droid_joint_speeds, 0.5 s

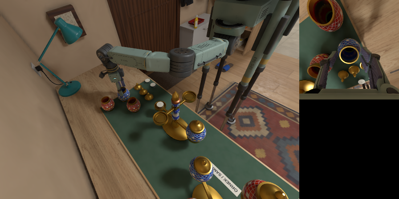R joints -8 103 94 78 77 89 -37, 739 -310 103, 0 0 -100, -54 -84 0, 67. Torso joints 612. Base. Camera 926 312 664, -34 -57 -75, -76 63 -14

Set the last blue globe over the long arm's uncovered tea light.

[0.00, 0.00, 0.00, 0.00, 0.00, 0.00, 0.00, 0.60, 0.000, 0.000, 0.000, 0.000]
